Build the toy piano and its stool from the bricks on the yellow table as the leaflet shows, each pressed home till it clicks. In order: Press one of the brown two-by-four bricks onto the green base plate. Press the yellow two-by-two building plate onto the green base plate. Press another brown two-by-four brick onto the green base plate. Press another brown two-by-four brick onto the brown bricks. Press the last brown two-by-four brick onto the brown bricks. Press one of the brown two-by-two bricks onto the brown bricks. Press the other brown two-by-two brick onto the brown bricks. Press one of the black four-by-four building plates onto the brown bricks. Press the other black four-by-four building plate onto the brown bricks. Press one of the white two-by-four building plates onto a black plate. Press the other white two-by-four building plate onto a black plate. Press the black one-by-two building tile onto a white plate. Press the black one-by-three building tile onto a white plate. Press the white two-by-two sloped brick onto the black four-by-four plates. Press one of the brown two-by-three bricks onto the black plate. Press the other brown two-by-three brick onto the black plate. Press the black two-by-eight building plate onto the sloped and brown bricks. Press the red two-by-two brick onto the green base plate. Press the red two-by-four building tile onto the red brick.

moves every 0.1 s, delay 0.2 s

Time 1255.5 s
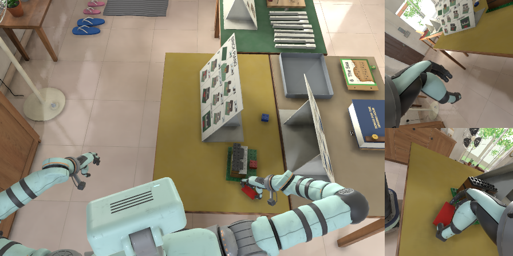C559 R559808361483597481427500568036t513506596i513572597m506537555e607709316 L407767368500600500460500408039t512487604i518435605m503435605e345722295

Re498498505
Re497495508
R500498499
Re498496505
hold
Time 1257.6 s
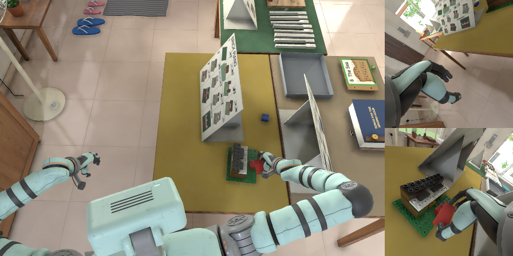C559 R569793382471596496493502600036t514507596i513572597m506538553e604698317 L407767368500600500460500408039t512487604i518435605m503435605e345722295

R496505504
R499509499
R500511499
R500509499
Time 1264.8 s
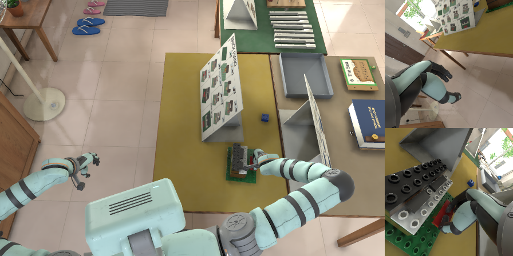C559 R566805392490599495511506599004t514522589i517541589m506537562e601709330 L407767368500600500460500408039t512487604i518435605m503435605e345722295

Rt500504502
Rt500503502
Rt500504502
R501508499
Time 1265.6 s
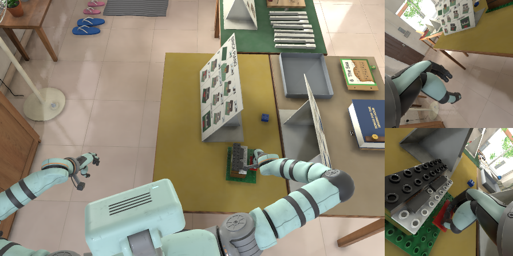C559 R566805392490599495511506599000t515530589i517540589m506537563e601709330 L407768368500600500460500408039t512487604i518435605m503435605e345722295

R500494499t500495501i498514501
R500491499t500494500i498515500
R500488499t500496500i499506500
R500486499i500500501
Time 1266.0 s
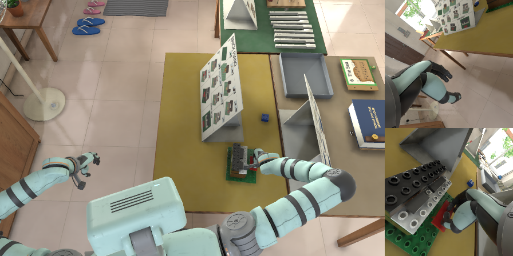C559 R566804392490599495511506599002t515529591i515551592m506537563e602708329 L407767368500600500460500408039t512487604i518435605m503435605e345722295

R500481499i500497500
R499478499t500496500i500502500
R499482498t499491501i499508500
R498487497t498486501i498514499
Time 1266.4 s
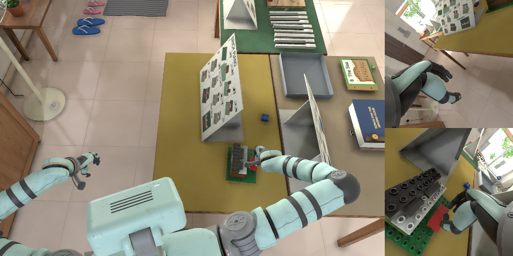C559 R566797392491599495511506599007t515526590i515553592m506537563e602704327 L407767368500600500460500408039t512487604i518435605m503435605e345722294

R498488496t498484503i498517503
R497486495t499484508i499518510
R497484495t500485512i500518513
R497483495t501483510i501514509
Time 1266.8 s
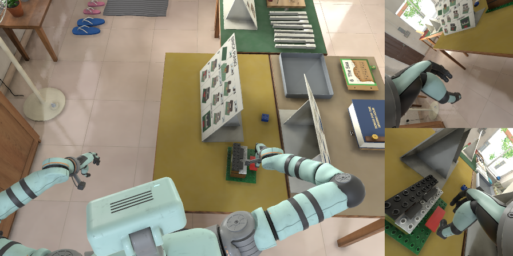C559 R565792391491599495511506599026t513513592i513566592m506537563e603701323 L407767368500600500460500408039t512487604i518435605m503435605e345722294

R497483495t501487505
R496484495t500492500i500504499
R497484495t499496499
R496484494
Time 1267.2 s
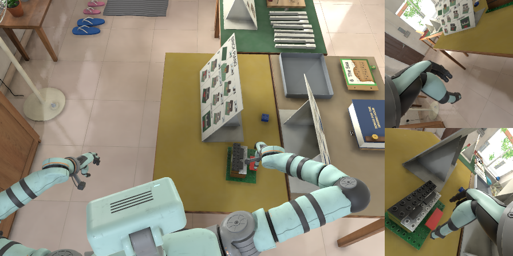C559 R564784389490599495511506599057t514492604i513587605m506537563e603698319 L407767368500600500460500408039t512487604i518435605m503435605e345722294

R496483494i500501500
R496483494
R497484495
R496484495
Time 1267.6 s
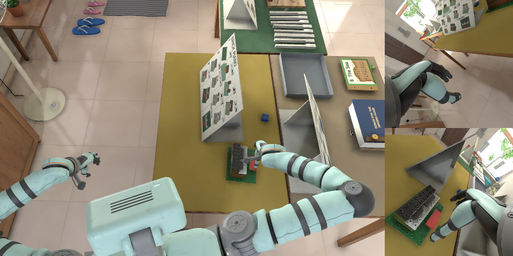C559 R562777387490599495511506599061t512489603i513589604m506537563e604695315 L407767368500600500460500408039t512487604i518435605m503435605e345722294

R497484494
R496483494
R496483494
R496484494
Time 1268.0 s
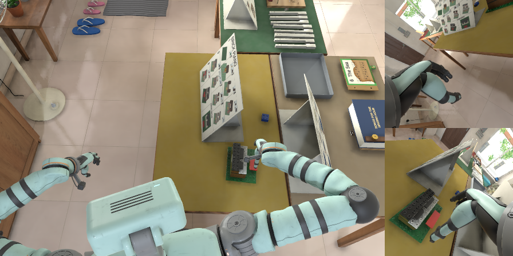C559 R561771385490599495511506599061t512489603i513589604m506537563e604692311 L407767368500600500460500408039t512487604i518435605m503435605e345722295

R497485495e501501493
R497487495
R497490495
R498493497
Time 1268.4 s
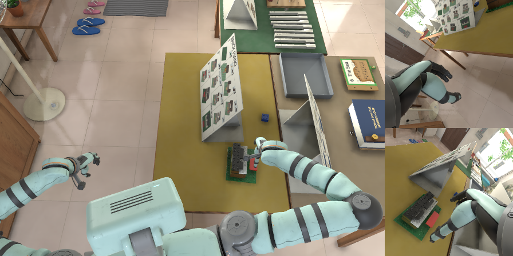C559 R559764383490599495511506599061t512489603i513589604m506537563e604691307 L407767368500600500460500408039t512487604i518435605m503435605e345722295

hold
R500498499
hold
hold
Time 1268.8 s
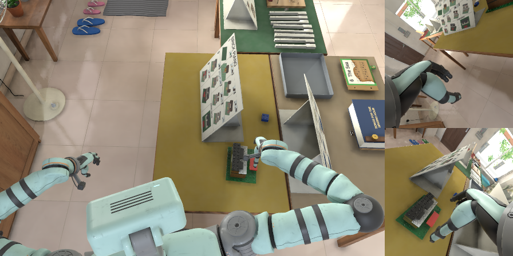C559 R559762382490599495511506599061t512489603i513589604m506537563e604691306 L407767368500600500460500408039t512487604i518435605m503435605e345722295

hold
hold
hold
hold
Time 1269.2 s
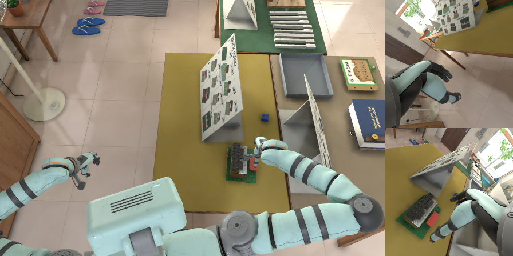C559 R559762382490599495511506599061t512489603i513589604m506537563e604691306 L407767368500600500460500408039t512487604i518435605m503435605e345722295

hold
hold
